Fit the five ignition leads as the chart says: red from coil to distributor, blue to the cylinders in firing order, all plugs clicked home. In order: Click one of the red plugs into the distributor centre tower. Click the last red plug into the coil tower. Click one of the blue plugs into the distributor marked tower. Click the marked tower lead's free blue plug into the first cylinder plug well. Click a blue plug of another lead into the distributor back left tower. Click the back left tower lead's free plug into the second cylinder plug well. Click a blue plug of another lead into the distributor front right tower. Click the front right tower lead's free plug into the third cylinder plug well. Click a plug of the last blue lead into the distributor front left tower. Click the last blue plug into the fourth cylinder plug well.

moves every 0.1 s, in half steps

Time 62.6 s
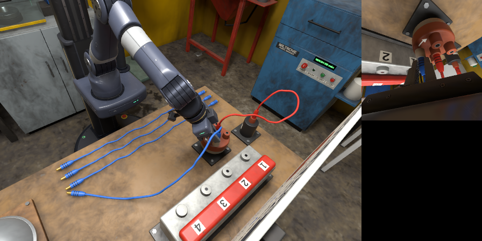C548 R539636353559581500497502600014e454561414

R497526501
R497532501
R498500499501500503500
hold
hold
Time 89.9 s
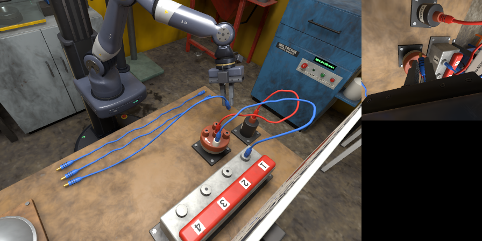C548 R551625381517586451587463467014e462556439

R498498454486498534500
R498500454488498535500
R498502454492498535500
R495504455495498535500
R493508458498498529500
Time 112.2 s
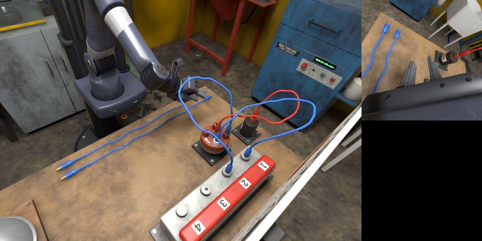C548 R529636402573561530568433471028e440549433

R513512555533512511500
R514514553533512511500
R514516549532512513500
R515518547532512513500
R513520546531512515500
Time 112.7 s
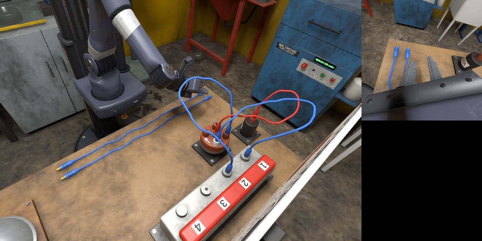C548 R534641416570559540570454445028e445550434

R514522542532512517500
R514522537530512516500
R514524535530512516500
R513528532529512518500
R513530525529510518500
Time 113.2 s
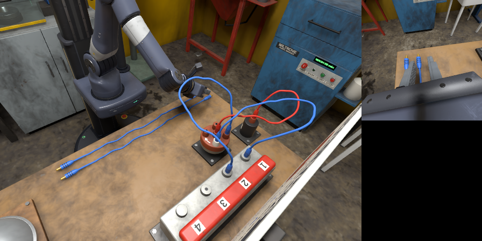C548 R538648426566558549567485428028e452553432

R512532519526510519500
R509532515518508513500
R509530513512504507500
R506520506
hold
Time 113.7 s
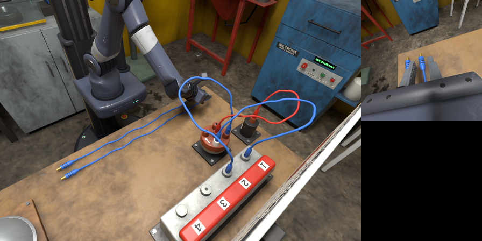C548 R541655429563557553565500424028e460557429

R497498501
hold
hold
hold
R503508507
R508520514499502502500
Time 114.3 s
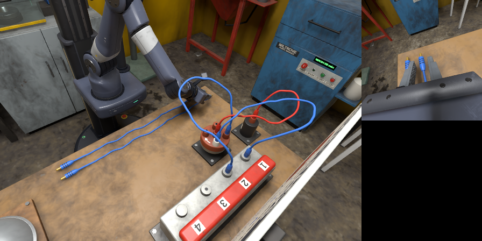C548 R542657430563557553564500423028e460557429

R512530519
R513534520
R512526515
R506514509
R502506504
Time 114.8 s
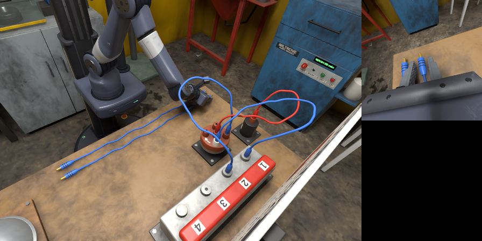C548 R545663434563557553564500423028e466561428

hold
R498498499
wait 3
R497498501500500500472
hold
hold
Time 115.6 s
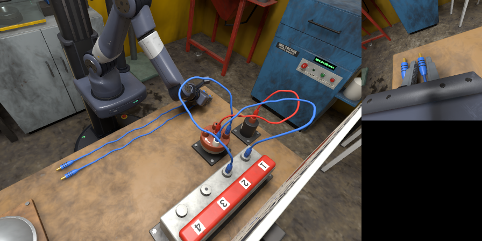C548 R545663434563557553564500423018e466561428

hold
hold
hold
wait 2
R498480499498500499500
R499460497497498498500
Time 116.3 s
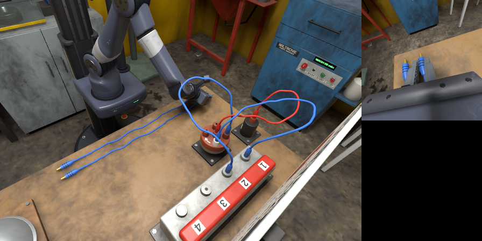C548 R545661434563558552564499423014e465560429

R496450495490496494500
R495450492482496487500
R493450489476494482500
R492452483471492482500
R491456478468490483500
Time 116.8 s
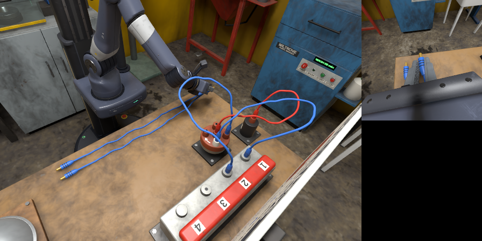C548 R544647431568559544567475430014e455553435

R489460476468490483500
R486462473467492484500
R486464470467492484500
R486468465466490486500
R486470465465490488500
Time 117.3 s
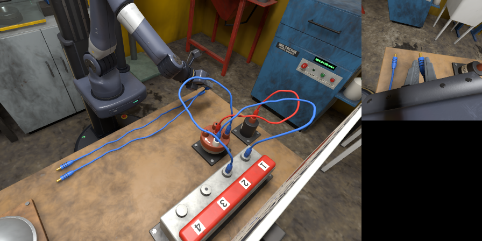C548 R540638423573561531567446449014e445549439

R486472463466490490500
R484474462466490490500
R483476459465490492500
R483478459464490494500
R484478457465490495500
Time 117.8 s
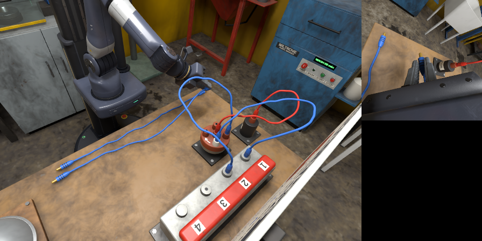C548 R536631412575563518566428477014e437546443

R484480454465490495500
R484482454464490497500
R484484454464488501500
R484484454466488502500
R484486454466488502500
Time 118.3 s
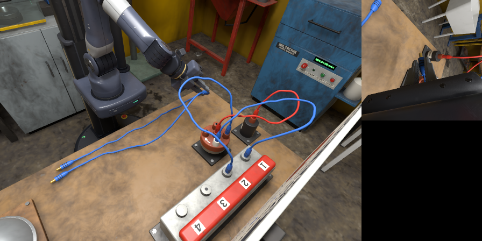C548 R532627399575566505566425509014e433545444

R484486454465488504500
R487488454465488507500
R487490454465486507500
R488492455466486509500
R487494457468486510500
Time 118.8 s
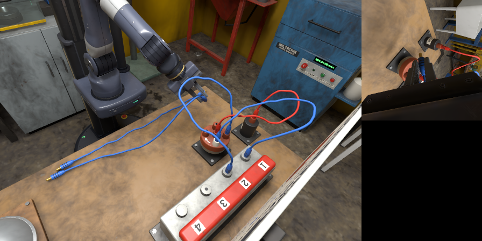C548 R529624386570571492567438541014e433545444

R489494458468484510500
R492496457468484513500
R493498458470484514500
R494500461472484515500
R496500462470482517500
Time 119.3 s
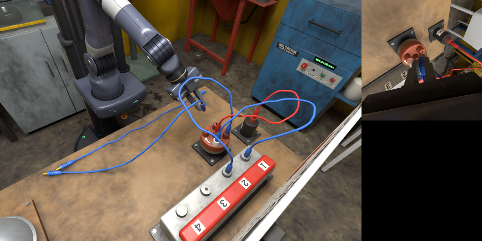C548 R527623375562576481565463566014e435546441

R499502464472482518500
R501506468474482519500
R505508470474480519500
R507508474477480518500
R509512478479482518500
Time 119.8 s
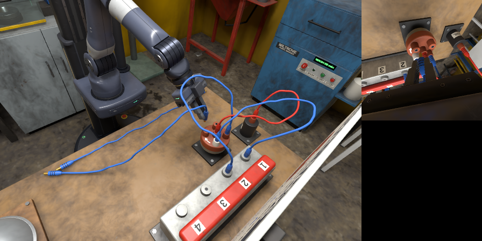C548 R528626366552581473555492583014e440548437

R513514480483486515500
R515516483490492508500
R515514488496496502500
R507508493
hold
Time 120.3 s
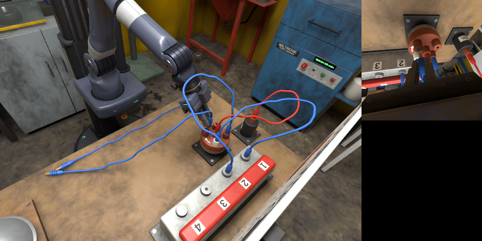C548 R532629363549582471550500586014e445550433

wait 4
R497500501
R496502502499500502500
R494504501
R494504501
R494506501498500499500
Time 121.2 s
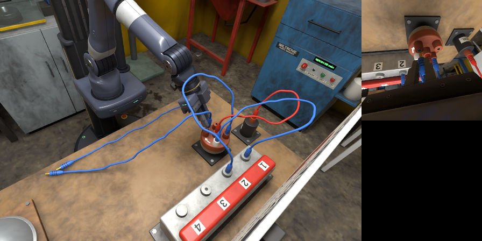C548 R531630363549582470550501586014e445550433

R496508502
R497510501
R498510499
R498510499
R497510501
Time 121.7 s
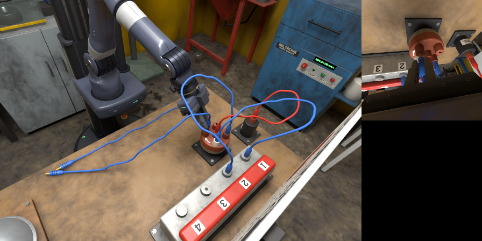C548 R531633363549582470550501586014e445550433

R497512501
R497514501
R497516501
R497514501
R497518501
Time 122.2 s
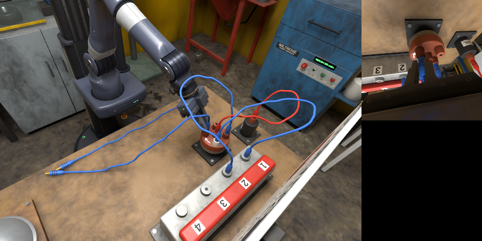C548 R531635363550581469550501586014e445550432

R497522501
R497526501
R497526501
R497526501
R497532501
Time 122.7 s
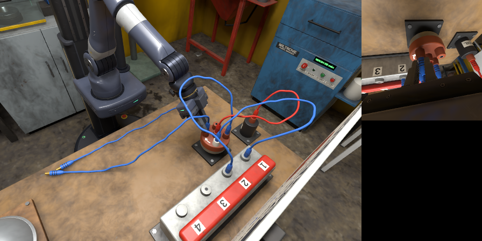C548 R531636363551580469550502586014e446551432

R498500499502500504500
hold
hold
hold
hold
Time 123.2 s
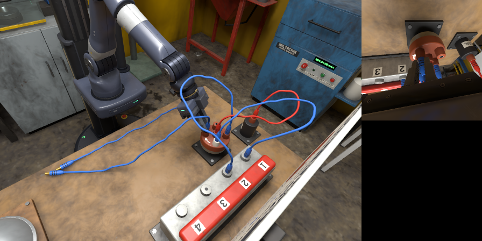C548 R531636363550581470550501586014e446551432

hold
hold
hold
R497502501502502501514
hold
R498500499499500502500
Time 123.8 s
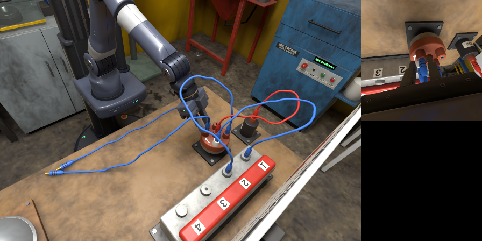C548 R530636363549582470551501586028e446551432

hold
R499498502500500500500
hold
hold
R498498499
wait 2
R485494509
R470488517
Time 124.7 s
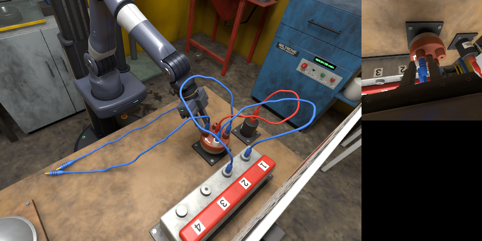C548 R530636364549582470551502586028e445550433

R461484520
R458488518499500502500
R452492517493500503500
R447494514489500507500
R443494512482500514500
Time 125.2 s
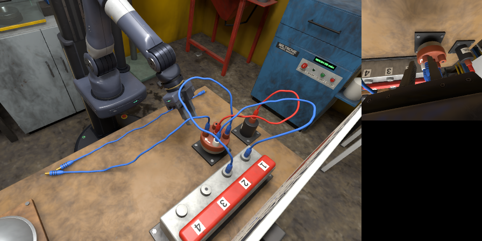C548 R517633369547581466551507586028e436546440

R440496509475498522500
R436498505471498527500
R434500499473500528500
R432502495476502530500
R430502491480500532500
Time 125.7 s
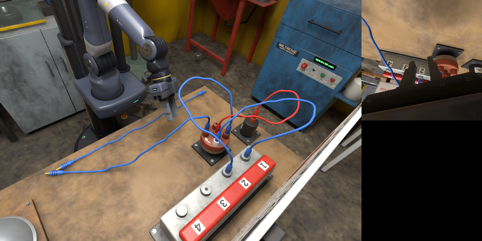C548 R500633369528580446544539581028e428544448

R430502484483500534500
R429502481487502536500
R428504479488502538500
R429504474490502539500
R430506473494502539500
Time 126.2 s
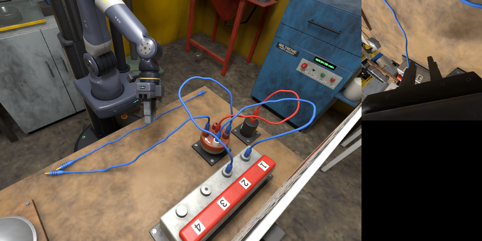C548 R481634364501577436528561574028e427544449

R429506470499502539500
R430506468502502539500
R431508466504504538500
R432508465507504538500
R432510465509504539500
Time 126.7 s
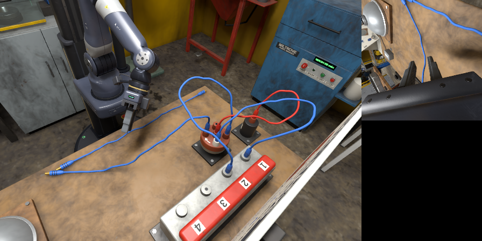C548 R462636355471573439506565575028e432545443

R437510465510504537500
R439510466514504535500
R440512464518506532500
R441514466520506532500
R445514468521506530500
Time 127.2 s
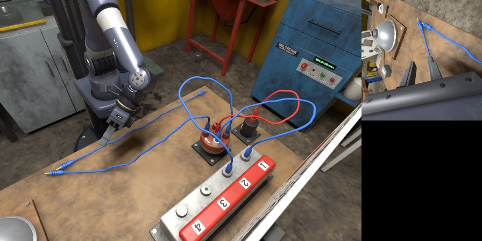C548 R445639346445568451490552584028e438549430

R448514470524506529500
R453516473525506528500
R455520474526506526500
R460520477528508523500
R465520480530508519500
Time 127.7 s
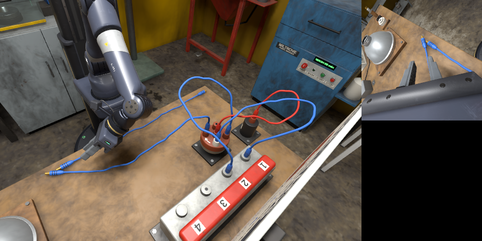C548 R432644338426562472486526595028e443557414

R471524486532508517500
R476526490531508515500
R481526493521506511500
R485524498513504506500
R491514499
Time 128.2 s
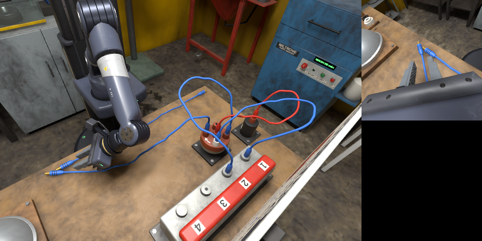C548 R426651335418557491490501600028e446566401

R497504501502500501500
hold
hold
R487506499
R474514496500498500500
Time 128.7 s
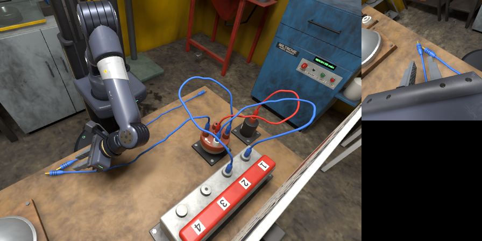C548 R425652335418556492490500600028e446567400

R459522493501494498500
R449526491499492497500
R444530491499494497500
R449528491500494500500
R455522493500496500500
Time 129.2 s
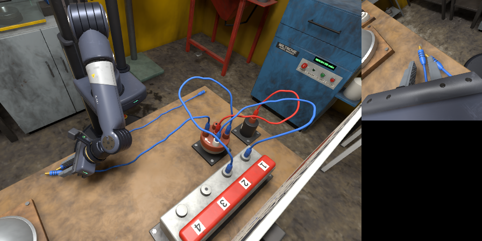C548 R412660332419557487485500599028e440568397

R465514495
R472512496
R481504497
hold
hold
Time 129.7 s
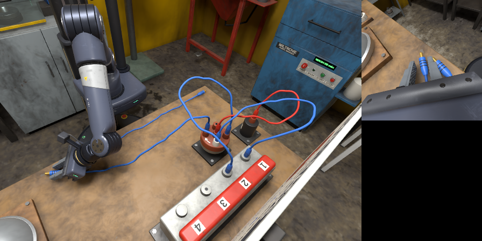C548 R406662331419557487484500599028e437568396

R499498502
hold
R499498502500500500472
hold
hold
hold
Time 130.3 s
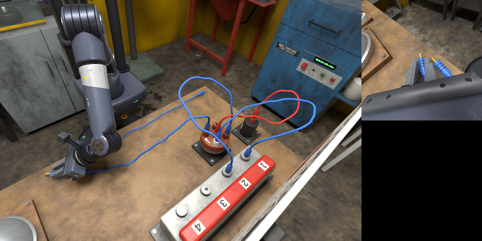C548 R406662331419557487484500599015e437568396

hold
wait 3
R500480500498498499500
R503462499497498498500
R510452499489496495500
R517450499479494492500
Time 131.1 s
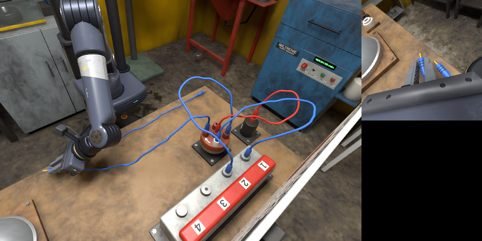C548 R408654331421558481482507598014e436564400

R525450497474492486500
R531454496471490482500
R541458495470490481500
R549460493470492476500
R555464492474492474500
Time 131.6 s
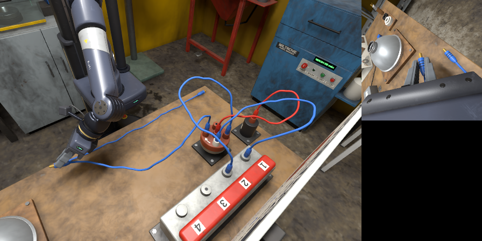C548 R419642329435564458478536590014e434554415

R559466490475490472500
R566468489476490471500
R570470490479492470500
R576472488481492467500
R577474487484492466500
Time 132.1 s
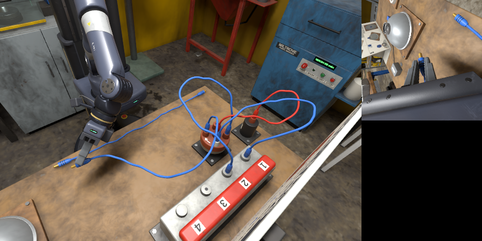C548 R438634326458568440485560579014e433550426

R578476488486492465500
R581476487487494464500
R584478487490494463500
R585480485493492462500
R585482485498492461500
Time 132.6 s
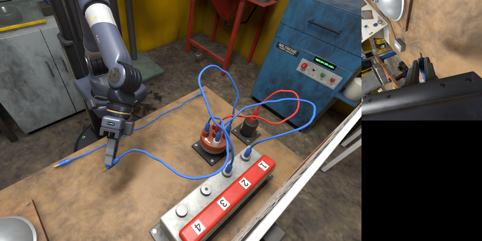C548 R461628322487572432503569572014e434549429

R586484488500494462500
R587486486503494462500
R585488485506494461500
R582490486509494463500
R581490487511494464500
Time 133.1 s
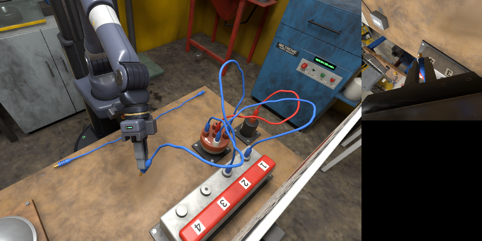C548 R485625318516575436522560577014e437550425

R581492487513496464500
R580494486517496466500
R577496487520494468500
R571498488524494470500
R567500488525496471500
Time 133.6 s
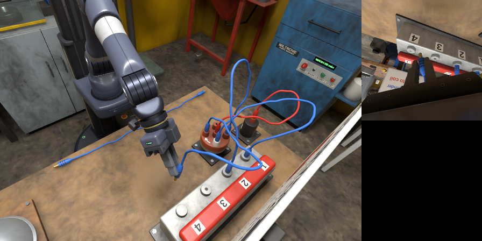C548 R506624314542577451534536587014e442556416

R562502487527496472500
R557504488529496476500
R550508491532496480500
R545512493530496483500
R539514491522496488500
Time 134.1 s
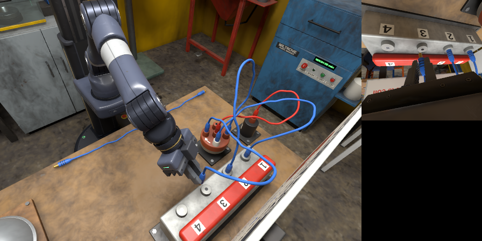C548 R521627311558578474536504593014e448567402

R531516491513498494500
R523516493507500497500
R513508499
hold
hold
